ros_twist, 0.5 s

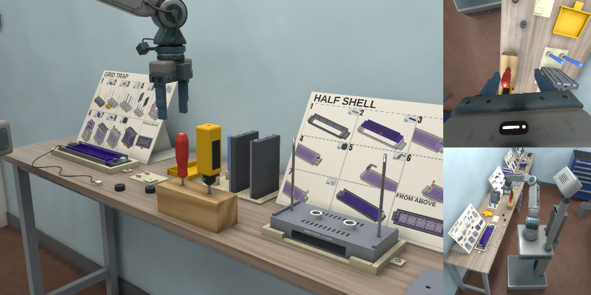R 267 -567 238, 1 0 -100, 100 -6 1, 75. Base. Camera -664 -1145 442, 87 42 -26, 43 -90 -1

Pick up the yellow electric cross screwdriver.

twist: {linear: {x: -0.101, y: -0.202, z: 0.040}, angular: {x: -0.01, y: 0.00, z: -0.36}}
gripper: {position: 0.075}
cmd_vel: {linear: {x: 0.000, y: 0.000}, angular: {z: 0.000}}
